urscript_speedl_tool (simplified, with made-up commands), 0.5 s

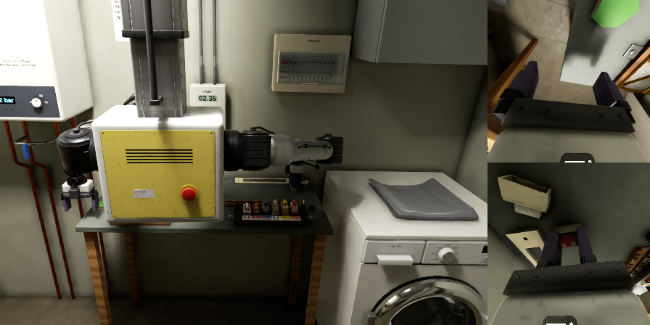R 253 665 1414, 0 100 0, 3 0 -100, 29. L -612 643 1120, 0 100 0, 100 0 6, 94. Base. Camera 698, 1 37 93, 100 -2 0

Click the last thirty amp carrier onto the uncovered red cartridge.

right: speedl(in_tool([-0.022, 0.026, -0.105, 0.00, 0.00, 0.00]), a=5)
right: rq_move(201)
left: speedl(in_tool([0.000, 0.000, 0.000, 0.00, 0.00, 0.00]), a=5)
left: rq_move(0)
set_base([0.000, 0.000, 0.000])
